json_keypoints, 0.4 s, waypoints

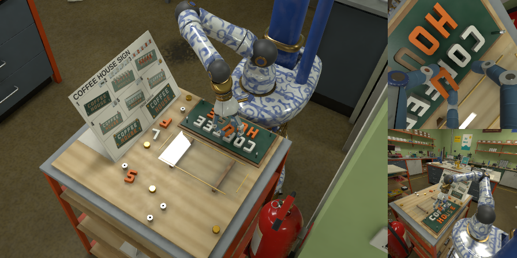R 390 47 77, 8 31 -95, 97 21 15, 52, tips 0 -31 146, 35 20 147, -26 16 146. Base. Camera 1220 398 1209, -53 -33 -79, -54 84 1
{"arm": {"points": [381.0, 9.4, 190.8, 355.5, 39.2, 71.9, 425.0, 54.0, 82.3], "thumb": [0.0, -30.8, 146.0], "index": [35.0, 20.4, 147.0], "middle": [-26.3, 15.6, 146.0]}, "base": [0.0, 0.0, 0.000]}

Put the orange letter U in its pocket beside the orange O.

{"arm": {"points": [327.2, -11.1, 171.9, 301.3, 21.9, 55.9, 352.0, 46.6, 65.8], "thumb": [0.0, -21.9, 143.5], "index": [35.3, 20.2, 146.9], "middle": [-18.9, 6.0, 142.3]}, "base": [0.0, 0.2, 0.000]}
